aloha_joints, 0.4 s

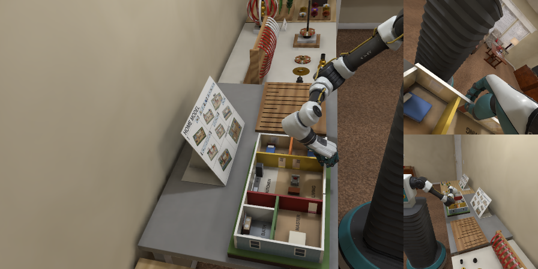R joints 2 45 99 88 -102 -91, 316 -339 103, -2 8 -100, -27 96 8, 2, tips 15 38 124, 23 55 125, 7 55 124, -10 40 60, -21 39 54. Torso joints 449. Base. Camera 1334 -143 1078, -63 -46 -62, -51 85 -12
[0.030, 0.788, 1.736, 1.529, -1.779, -1.590, 0.03, 0.015, 0.038, 0.124, 0.023, 0.055, 0.125, 0.007, 0.055, 0.124, -0.010, 0.040, 0.060, -0.021, 0.039, 0.054, 0.449, 0.000, 0.000, 0.000]

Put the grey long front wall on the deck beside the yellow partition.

[0.060, 0.741, 1.695, 1.478, -1.821, -1.598, 0.00, 0.018, 0.059, 0.115, 0.021, 0.044, 0.120, 0.006, 0.046, 0.119, -0.010, 0.040, 0.061, -0.020, 0.040, 0.055, 0.449, 0.000, 0.000, 0.000]
